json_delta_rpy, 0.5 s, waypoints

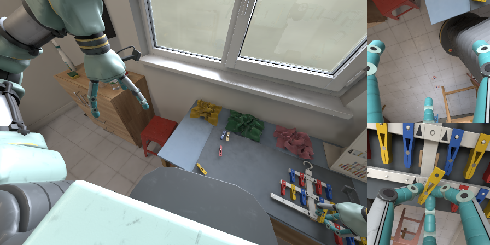R 280 -512 56, 4 7 -100, -54 -84 -8, 11, tips 0 -17 146, 8 8 144, -8 8 144. L 339 298 419, 0 0 -100, 0 -100 0, 142, tips 0 82 147, 71 -41 147, -71 -41 147. Base. Camera 98 21 676, 62 18 -76, 28 -96 0

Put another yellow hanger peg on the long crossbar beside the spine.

{"right": {"position": {"x": -36.8, "y": -23.3, "z": -15.7}, "rotation": {"roll": 0.3, "pitch": -0.4, "yaw": 20.0}, "grip": 0.00, "thumb": {"thumb_x": 0.0, "thumb_y": 9.6, "thumb_z": -4.6}, "index": {"index_x": -3.2, "index_y": -6.1, "index_z": -2.9}, "middle": {"middle_x": 4.1, "middle_y": -5.8, "middle_z": -3.0}}, "left": {"position": {"x": 0.6, "y": 0.4, "z": -0.3}, "rotation": {"roll": 0.0, "pitch": -0.1, "yaw": 0.0}}, "base": {"forward": 0.0, "left": -0.1, "turn_left": 0.0}}
